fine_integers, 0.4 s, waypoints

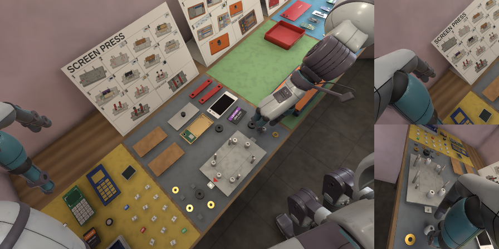R 427 222 52, 0 0 -100, 10 100 0, 14, tips 22 34 153, 23 83 155, 9 54 93. L 490 770 326, 0 0 -100, -100 0 0, 119, tips 21 14 152, 30 -130 154, 6 -130 154. Camera 238 543 648, 47 -12 -88, -43 -90 -10
42677,22224,5195,-1507,-31355,-38,1363,2169,3446,15284,2305,8267,15461,865,5431,9302,49022,77049,32566,22211,-22211,11,11900,2139,1352,15194,2988,-12958,15360,575,-13009,15449

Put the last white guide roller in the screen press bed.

42931,22245,2290,-1486,-31305,112,1280,2099,3476,15287,2305,8283,15449,862,5440,9322,49032,77034,32593,22206,-22213,-2,11900,2138,1350,15194,2988,-12956,15361,575,-13007,15449
